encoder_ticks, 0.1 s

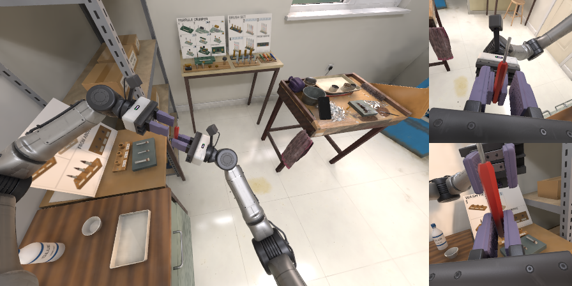R joints 34 -8 -38 92 97 -42 -61, 478 204 1054, 2 96 29, 100 -2 0, 13. L joints 69 65 -59 107 144 -60 118, 481 220 1120, -2 -95 -31, -100 2 0, 30. Torso joints 294. Base. Camera 231 17 1434, 57 14 -81, 23 -97 0
2430,1960,1614,3090,3149,1570,1358,13,2829,2783,1377,3265,3689,1365,3391,30,294,0,0,2048

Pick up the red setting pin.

2451,2007,1590,3110,3118,1543,1412,0,2838,2810,1367,3245,3717,1344,3369,30,293,0,0,2048
